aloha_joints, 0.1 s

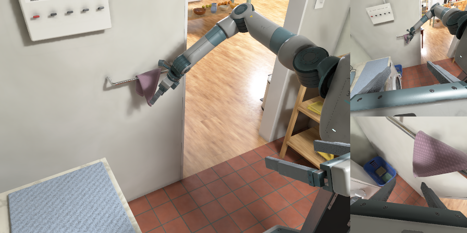R joints 53 103 -88 98 -125 39 75, 374 -846 970, 32 -44 -84, -81 -58 0, 88. L joints 62 30 -24 128 -75 85 -4, 443 26 1331, -5 -86 -51, -100 7 -3, 128. Torso joints 820. Camera 891 294 1763, -39 -71 -59, -88 48 0
[1.083, 0.518, -0.411, 2.235, -1.311, 1.483, -0.069, 1.00, 0.933, 1.806, -1.536, 1.707, -2.189, 0.680, 1.313, 0.69, 0.820]

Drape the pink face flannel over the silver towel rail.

[1.086, 0.517, -0.411, 2.234, -1.310, 1.484, -0.067, 1.00, 0.978, 1.841, -1.515, 1.879, -2.259, 0.815, 1.415, 0.75, 0.819]
